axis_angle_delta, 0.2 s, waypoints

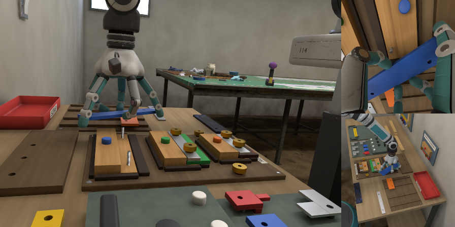R 646 -28 49, 0 -1 -100, 47 -88 1, 47, tips 0 -32 134, 96 -32 141, 18 25 133, -18 26 133, -96 -32 141. Base. Camera 672 543 195, -24 -94 -23, -97 23 8

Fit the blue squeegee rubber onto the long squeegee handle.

position: -0.8 4.9 -0.1; rotation: 0.02 0.01 1.00 26.5; gripper: 3.2; thumb: 0.0 0.4 -0.2; index: -0.3 0.2 0.2; middle: 0.0 -0.4 -0.1; ring: 0.0 -0.5 -0.3; little: 0.2 0.1 0.2
base: 0.0 0.0 0.0
